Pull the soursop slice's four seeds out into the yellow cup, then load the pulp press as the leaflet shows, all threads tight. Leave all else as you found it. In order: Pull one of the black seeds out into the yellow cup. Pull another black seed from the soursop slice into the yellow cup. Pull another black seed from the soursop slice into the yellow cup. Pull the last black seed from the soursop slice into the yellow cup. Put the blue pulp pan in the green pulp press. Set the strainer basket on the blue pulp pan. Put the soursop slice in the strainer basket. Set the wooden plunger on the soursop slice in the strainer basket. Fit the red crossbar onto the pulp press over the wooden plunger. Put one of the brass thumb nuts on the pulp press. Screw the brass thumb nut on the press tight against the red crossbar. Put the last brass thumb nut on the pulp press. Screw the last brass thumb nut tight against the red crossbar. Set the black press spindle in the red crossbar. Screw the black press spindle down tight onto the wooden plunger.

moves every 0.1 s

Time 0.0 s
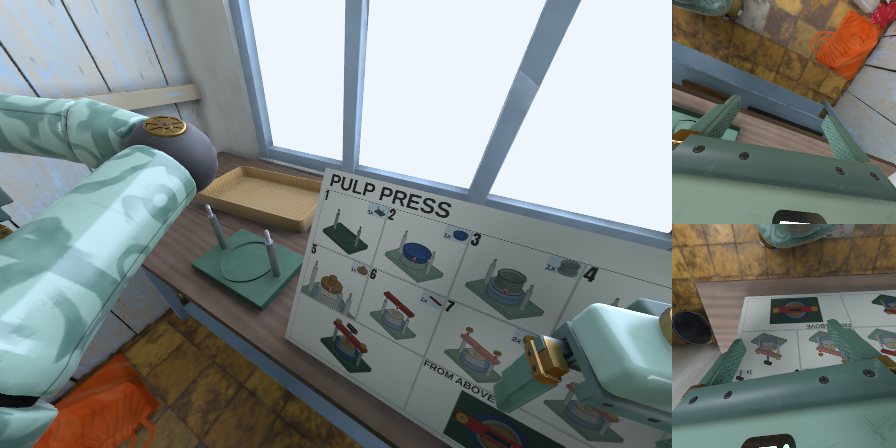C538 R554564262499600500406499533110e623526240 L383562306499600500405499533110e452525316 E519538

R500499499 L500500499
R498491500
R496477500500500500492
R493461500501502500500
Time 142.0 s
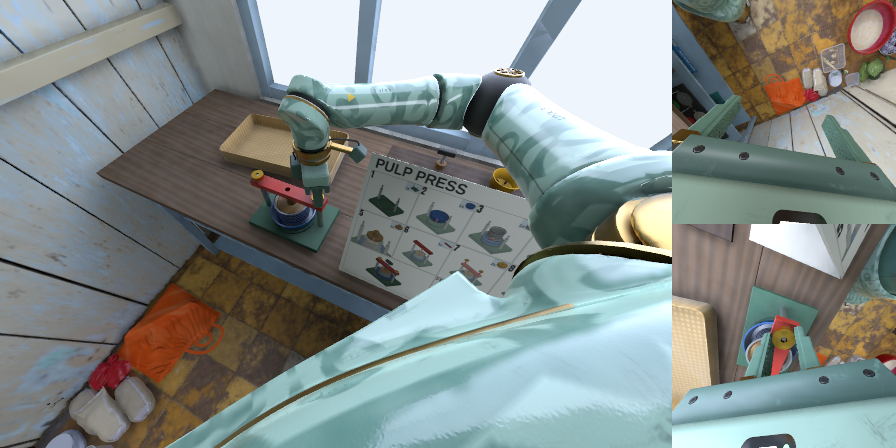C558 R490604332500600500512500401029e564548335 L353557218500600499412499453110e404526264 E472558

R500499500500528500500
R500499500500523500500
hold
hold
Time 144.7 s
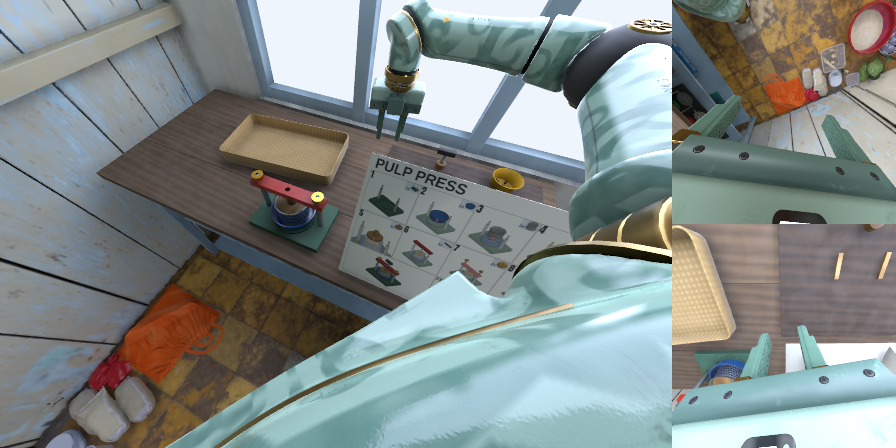C558 R538594377500600499599500486037e591533329 L352557218500600499412499453110e404526264 E472558

R556511520500460500500
R556511519500460501500
R557512518500460501500
R557512517501459500500
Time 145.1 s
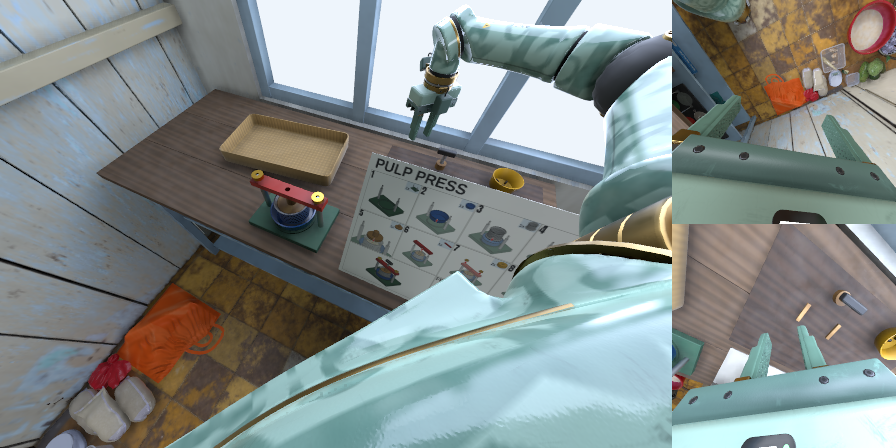C558 R562599385500600499590501543037e599534324 L352557218500600499412499453110e404526264 E472558

R557512517501459500500
R555514516500460501500
R551519515500461501500
R545525514501465500500
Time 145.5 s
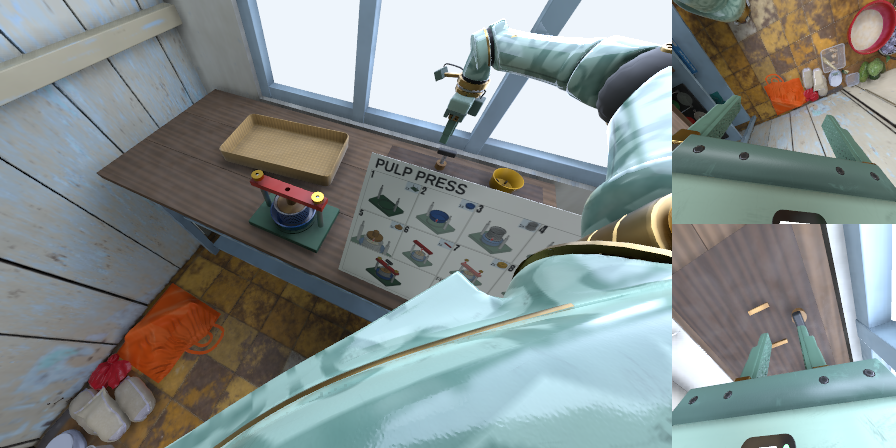C558 R585606392500600499553501585037e602536323 L352557218500600499412499453110e404526264 E472558

R530526509501478500500
R514522504501491500500
R504513501
hold
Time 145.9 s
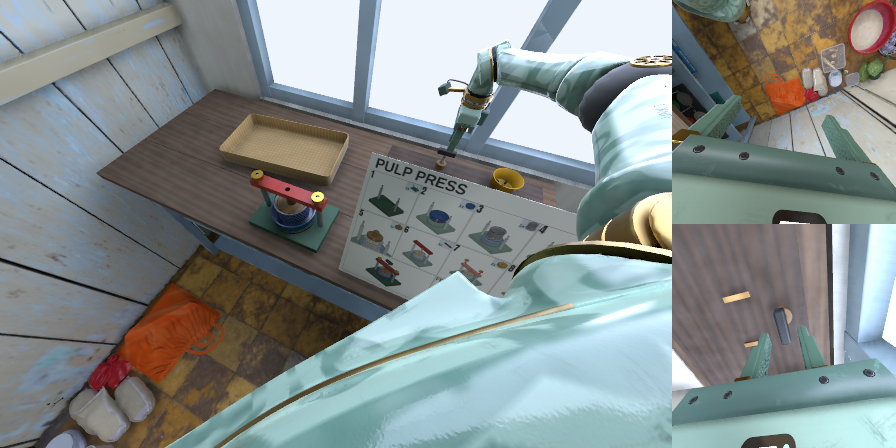C558 R591614394500600500541500591037e600540324 L353557218500600499412499453110e404526264 E472558

R499500500500500500500
hold
hold
R499510499
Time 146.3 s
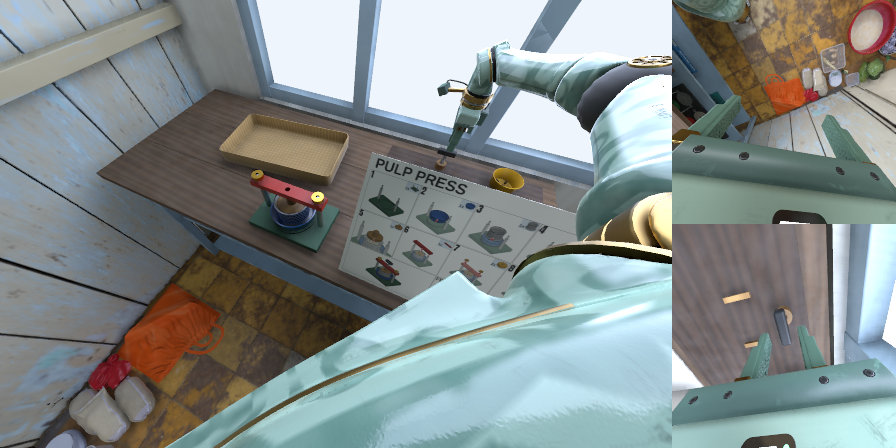C558 R591614394500600500541500591037e599540324 L353557218500600499412499453110e404526264 E472558

R499520499
R499523499
R500518500
R500510500
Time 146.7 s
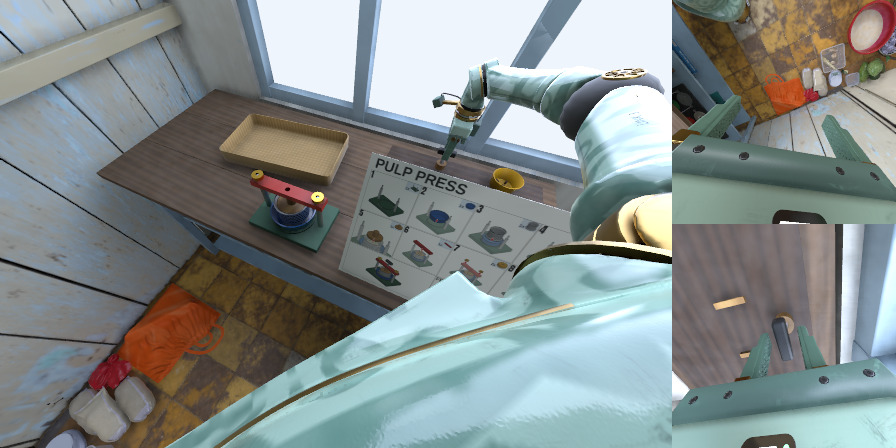C558 R590623394500600499541500591037e597544325 L353557218500600499412499453110e404526264 E472558

hold
hold
R500499499500500500464
hold
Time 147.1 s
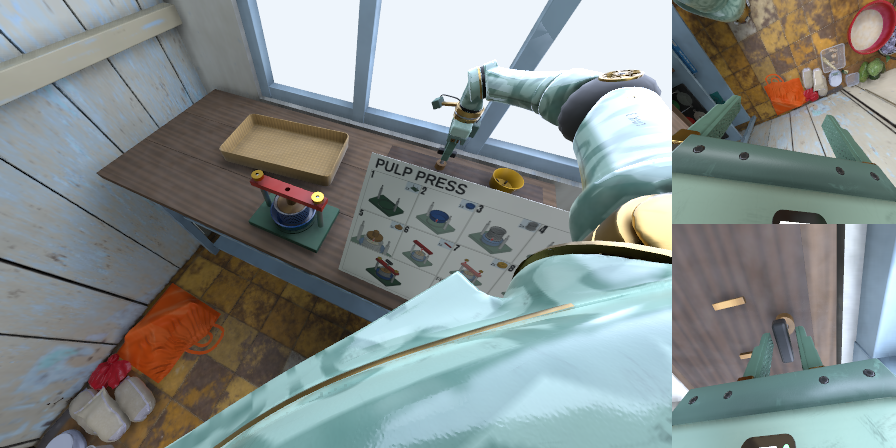C558 R590623394500600500541500591017e597545325 L352557218500600499412499453110e404526264 E472558

hold
hold
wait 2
R500486500
R498472499
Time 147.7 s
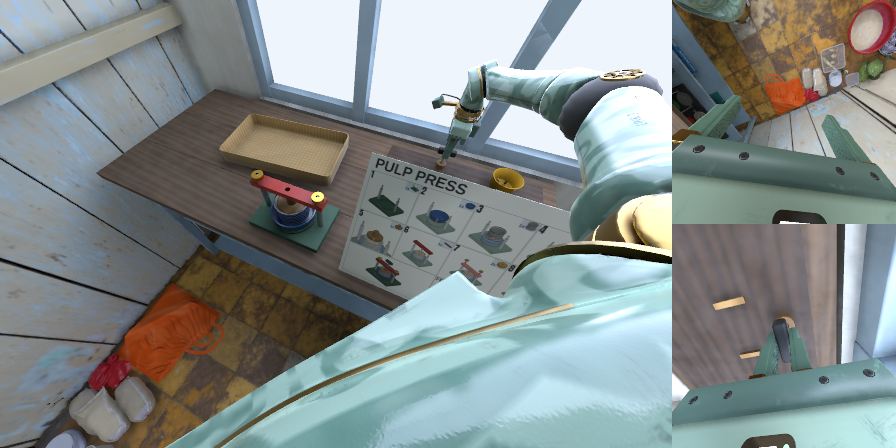C558 R590622394500600500541500591015e597544325 L353557218500600499412499453110e404526264 E472558

R487463495
R473463490
R458470485500500499500
R448479481e502487499
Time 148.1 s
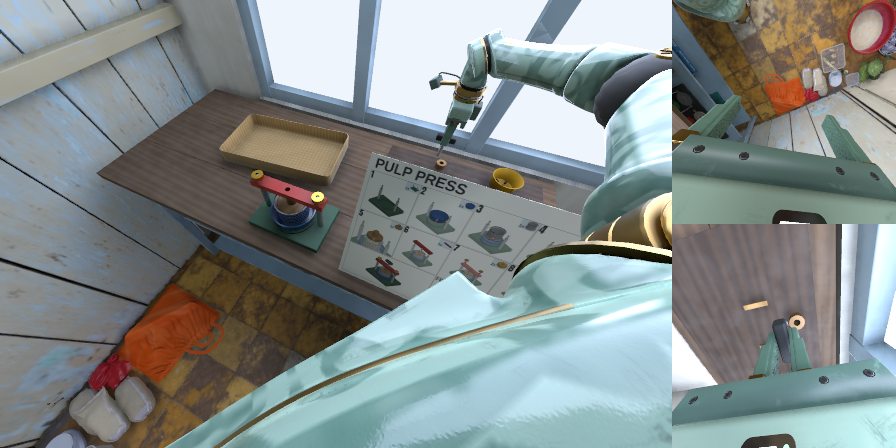C558 R580607390500600500541500591015e602537322 L352557218500600499412499453110e404526264 E472558

R442485479
R441488479
R441489479
R441489479
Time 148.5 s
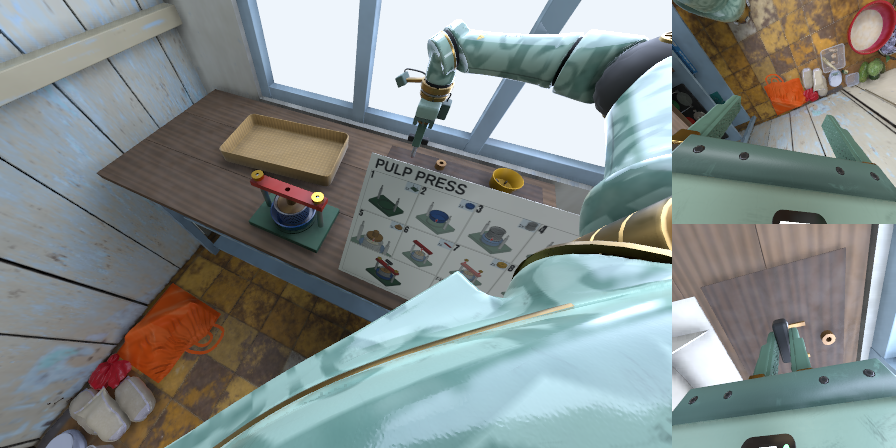C558 R559603383501600500541500591015e599534325 L352557218500600499412499453110e404526264 E472558

R441489479
R442489478
R442489478
R442488478
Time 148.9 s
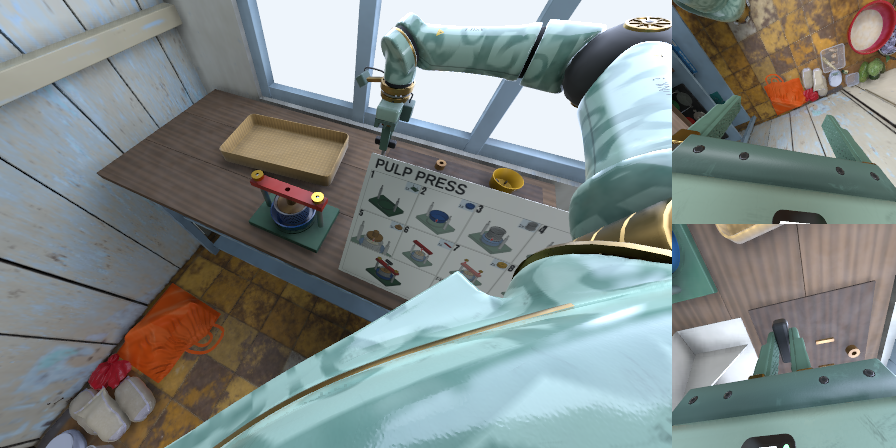C558 R531598373500600500541500591015e589533330 L352557218500600499412499453110e404526264 E472558

R443488477500500500500
R444488475
R445489474
R445489472
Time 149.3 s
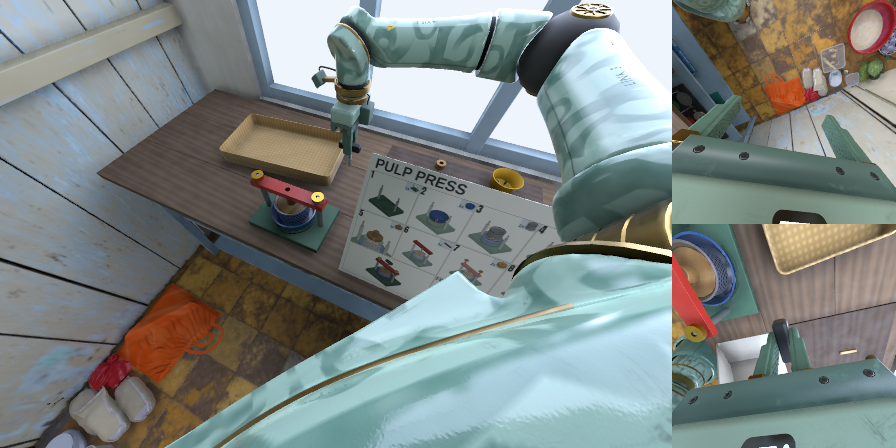C558 R507593362501600500541500591015e574531335 L352557218500600499412499453110e404526264 E472558

R446488469
R449488466
R453489464
R458492464
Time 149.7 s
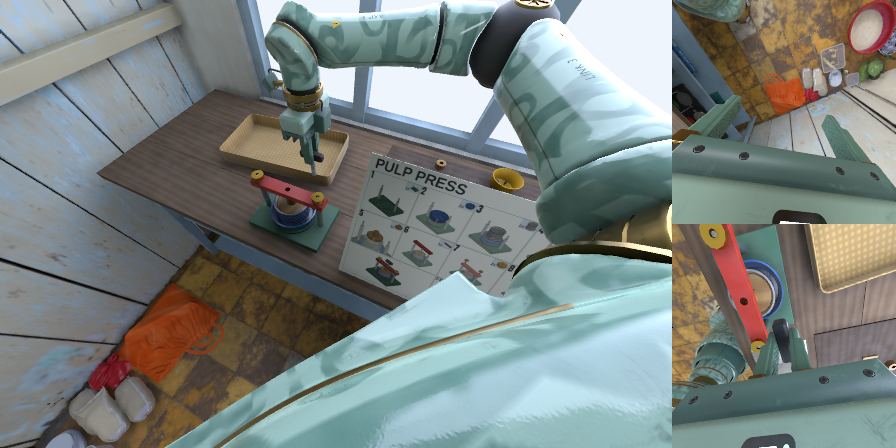C558 R485589348501600500541500591015e557529337 L352557218500600499412499453110e404526264 E472558

R468498471
R480504481
R491504491
R498502497
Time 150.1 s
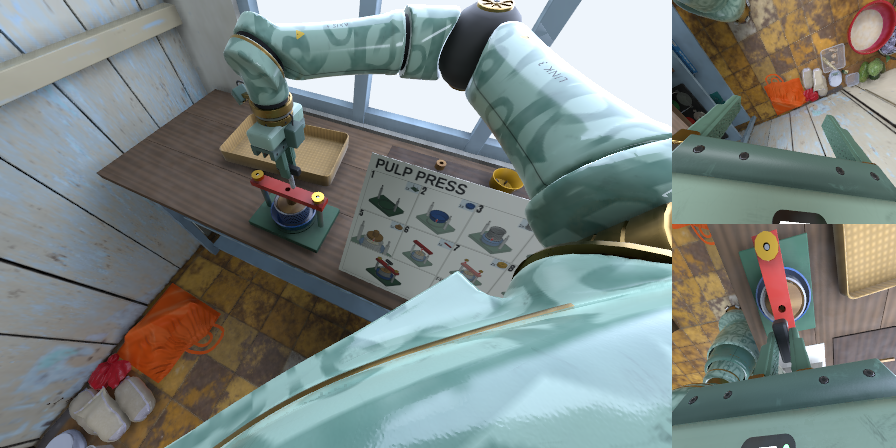C558 R475589340501600500541500591015e548530336 L352557218500600499412499453110e404526264 E472558

hold
hold
R494501503
R489503506
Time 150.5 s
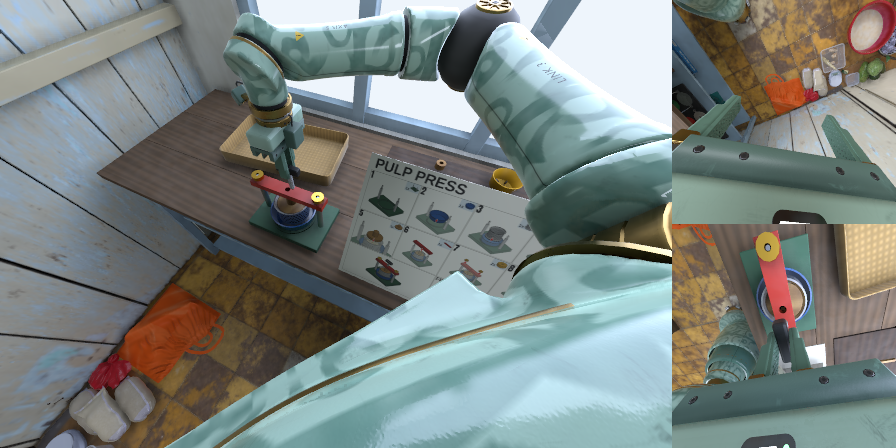C558 R474590340500600499541500591015e547530336 L352557218500600499412499453110e404526264 E472558

R489506505
R494508503
R498508501
R500506501
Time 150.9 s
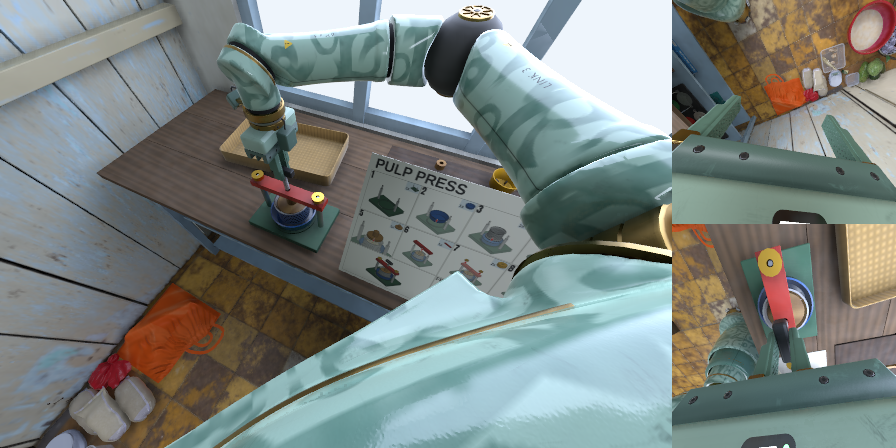C558 R471593342500600499541500591015e543532336 L352557218500600499412499453110e404526264 E472558

R500503500
hold
hold
R500500501501525500500
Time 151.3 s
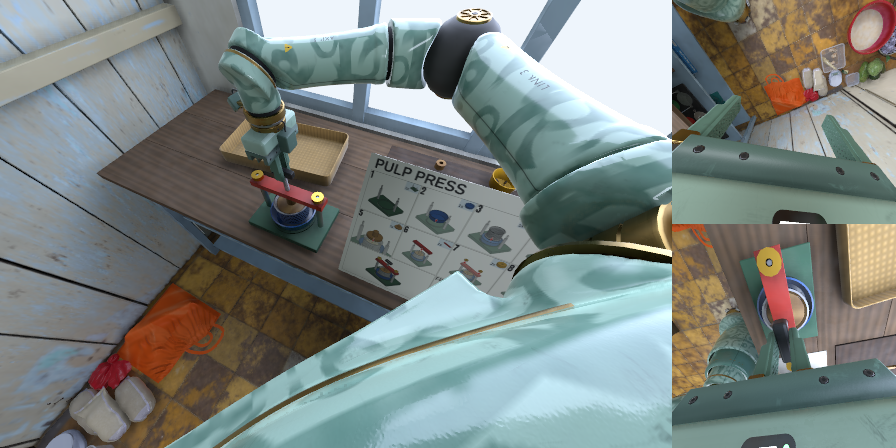C558 R471594342500600499541500591015e543533336 L352557218500600499412499453110e404526264 E472558

R500500501501551500500
R500500501501562500500
R500500501501562500500
R501500501501563500500
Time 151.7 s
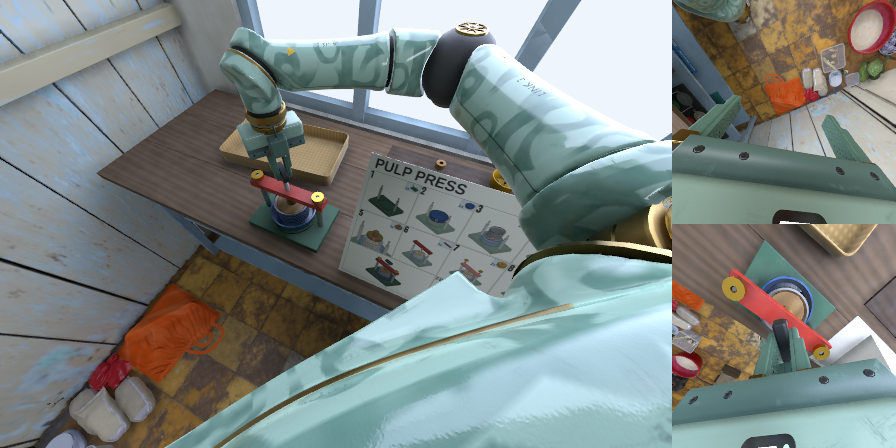C558 R471594342500600500594500535015e544537336 L352557218500600499412499453110e404526264 E472558

R501500501501563499500
R501500501501563499500
R501500501501563499500
R501500501501563499500
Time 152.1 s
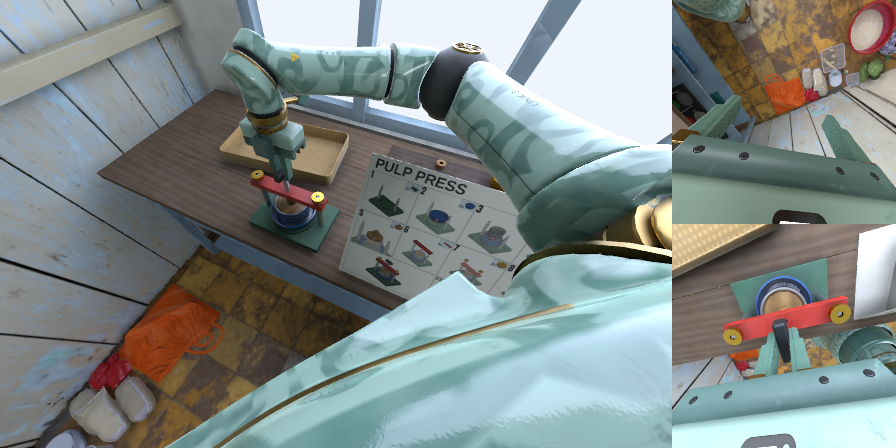C558 R471594342499600500585500448015e545542336 L352557218500600499412499453110e404526264 E472558

R501500501501562499500
R501500501500562499500
R501500501500558499500
R501500501500538499500
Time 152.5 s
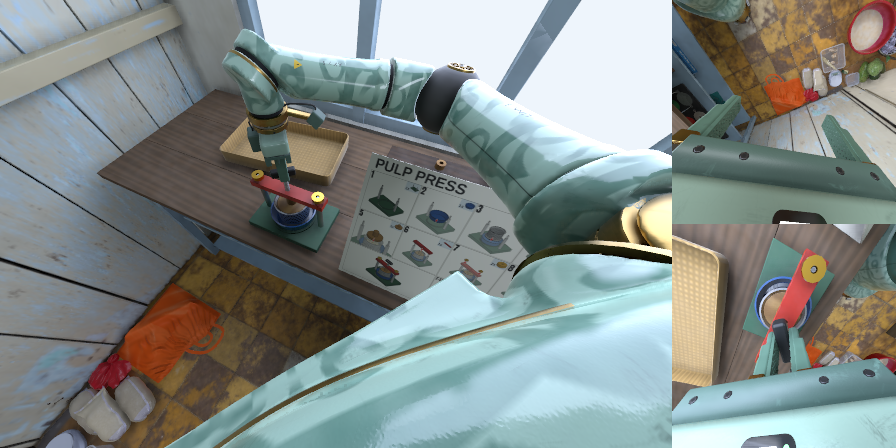C558 R471594341499600500514500401015e544547335 L352557218500600499412499453110e404526265 E472558

R501500501500515499500
hold
hold
R501500501500500499540
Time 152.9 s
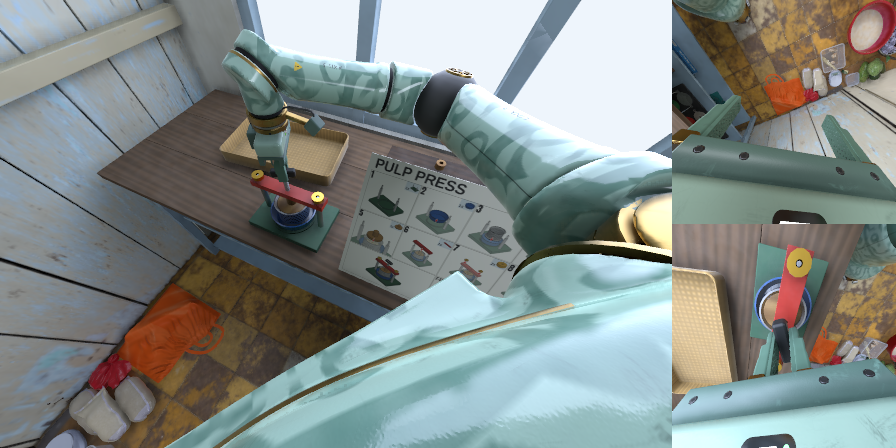C558 R471594341499600500501500400015e544548335 L352557218500600499412499453110e404526265 E472558

R501500501500500499540
R501500501500500499540
R500499499500500499518
hold
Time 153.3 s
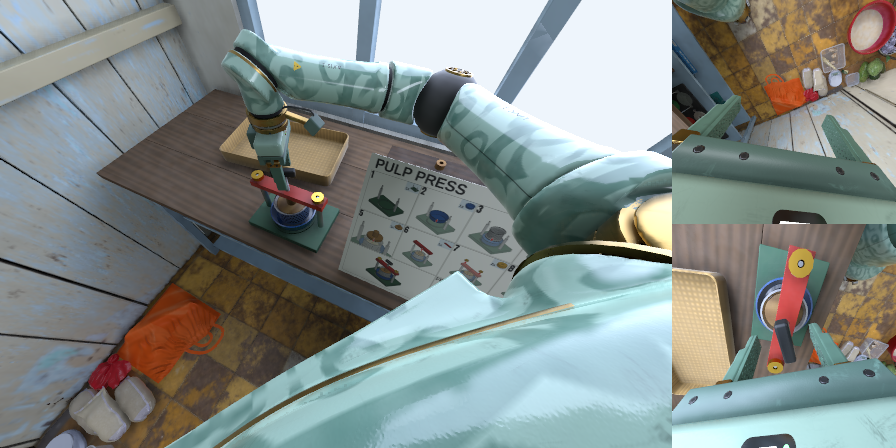C558 R471594342500600500501500400066e544548335 L352557218500600499412499453110e404526264 E472558

hold
R499499501
R489497510
R478495520500498500500
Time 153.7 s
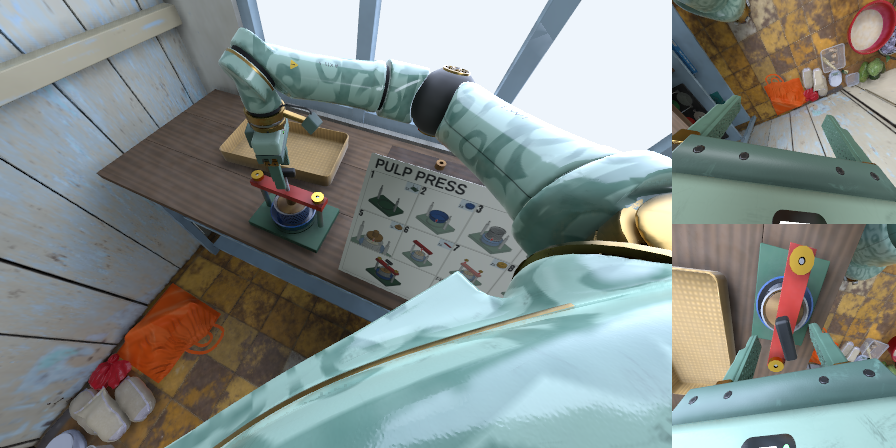C558 R470594343500600500501500400066e542547335 L352557218500600499412499453110e404526264 E472558

R478497527500492500500
R486499529500486501500
R502500527500483501500
R515500520500483501500
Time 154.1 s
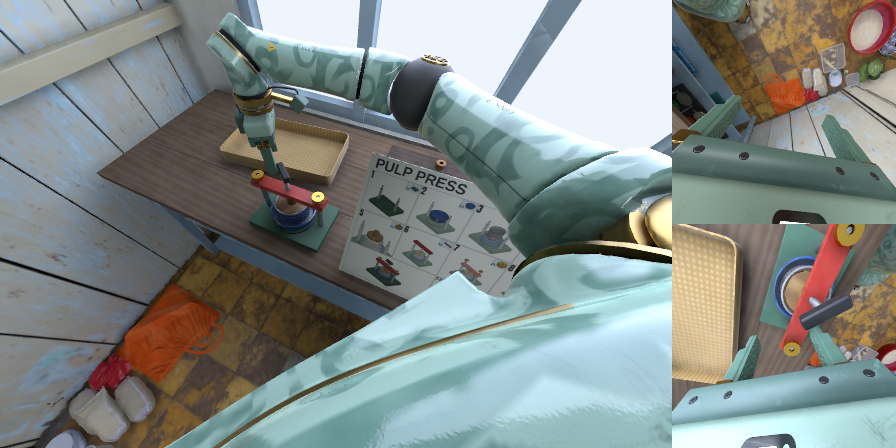C558 R464593354500600499518499402066e534543333 L353557218500600499412499453110e404526264 E472558

R524500508501483501500
R526500495501482500500
R519500480501482500500
R507500469500482500500
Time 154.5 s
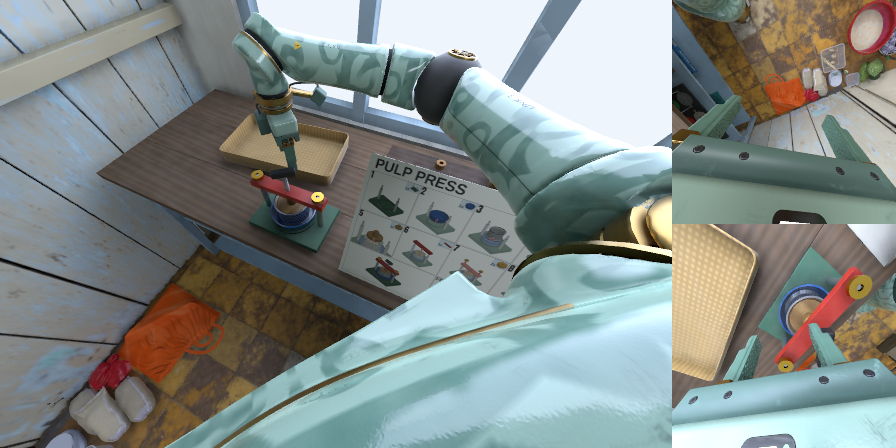C558 R473593353499600501542501409065e544543335 L352557218500600499412499453110e404526264 E472558

R491500467499482500500
R478500471499482499500
R468500481499483499500
R464500493500483500500
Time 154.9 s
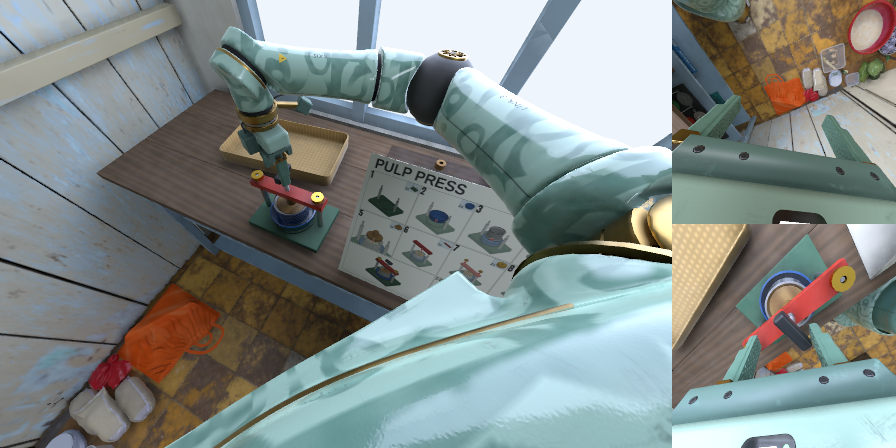C558 R466594342500600500564500423066e538542334 L352557218500600499412499453110e404526264 E472558

R470500509500483501500
R481500521500483501500
R496500525500483501500
R510500523500482501500
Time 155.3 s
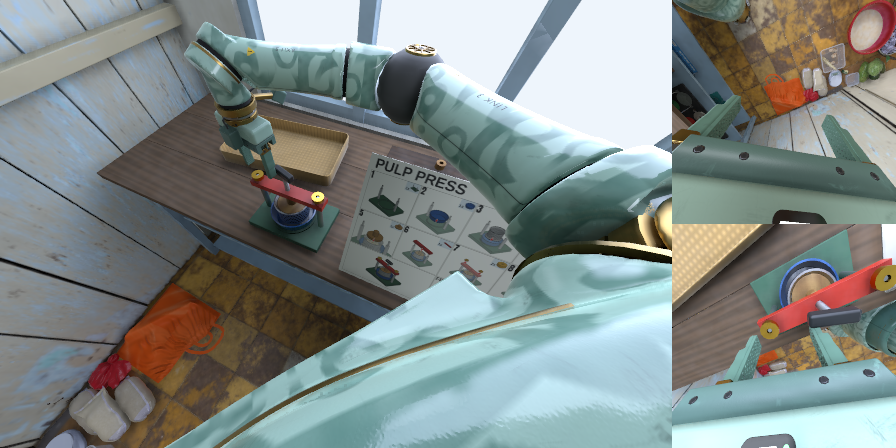C558 R457594349500600500581500442066e528540332 L353557218500600499412499453110e404526264 E472558

R522500514500482501500
R528500502500483500500
R525500485501483500500
R518500471501482500500
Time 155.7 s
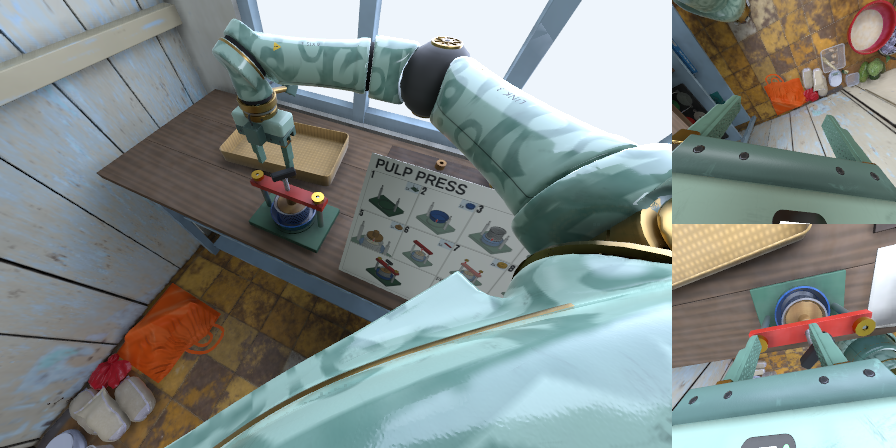C558 R466594350499600500593501464066e538539335 L352557218500600499412499453110e404526264 E472558

R505500464500482500500
R493500463499483499500
R479500471499483499500
R471500482499482500500
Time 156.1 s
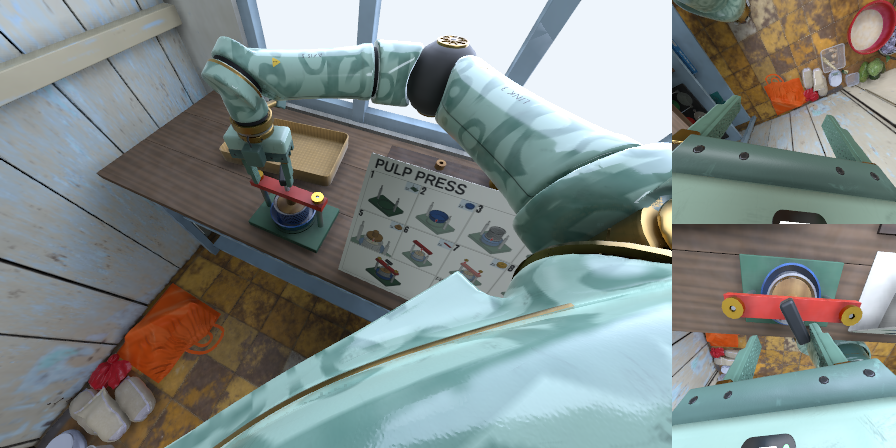C558 R464595336500600500599500489066e537539335 L352557218500600499412499453110e404526264 E472558

R472501499499482500500
R478500514500483500500
R490500523500483501500
R502500525500483501500
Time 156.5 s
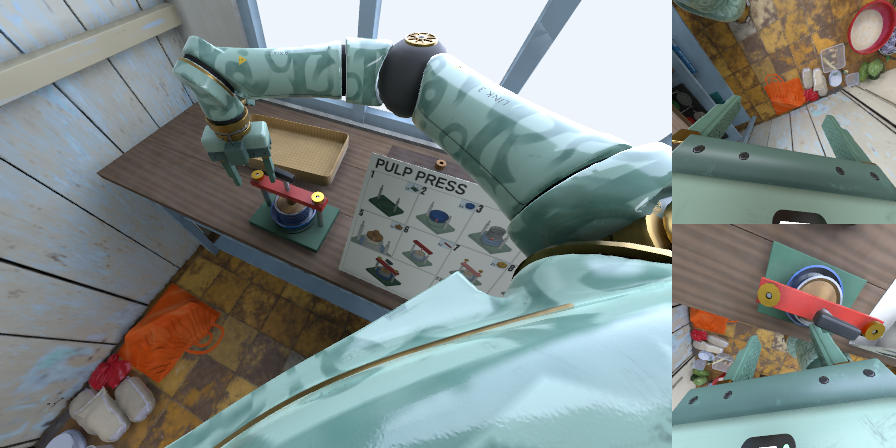C558 R456595340501600500599500515066e528537332 L353557218500600499412499453110e404526265 E472558

R517500519500483501500
R528500509500482501500e528501509
R533500493501482500500
R530500479501482500500
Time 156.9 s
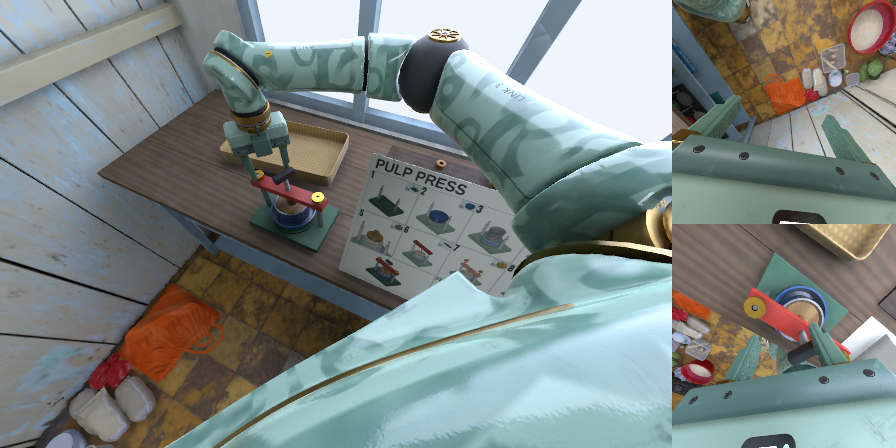C558 R465595344500600500592500540066e537537335 L352558219500600499412499453110e404526264 E472558

R520500468500483500500
R508500464500483499500
R492500468500483499500
R479500477499483499500
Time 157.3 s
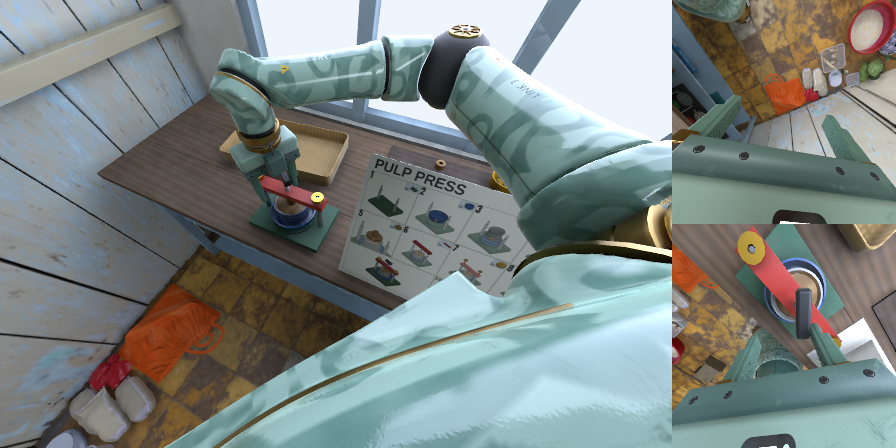C558 R468596331500600501579500562066e541536336 L352557219500600499412499453110e404526264 E472558

R474500492499482500500
R476500506499482500500
R485501519500483501500
R495501525500483501500
